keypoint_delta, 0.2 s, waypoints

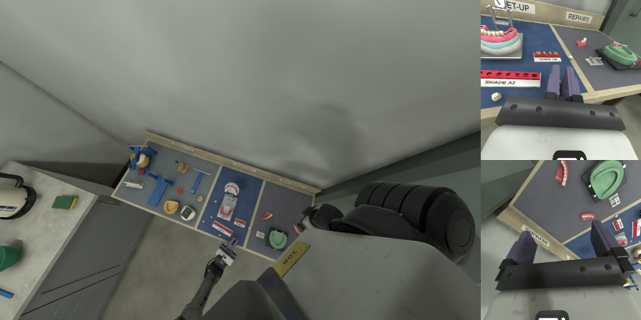R 289 739 6, 0 100 0, -76 0 -65, 94. L -29 940 -100, 58 2 81, 81 0 -58, 9. Base. Camera 961, 0 94 35, 100 0 0

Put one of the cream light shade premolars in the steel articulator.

R500500500 L500501501507501495493501505 B500500500
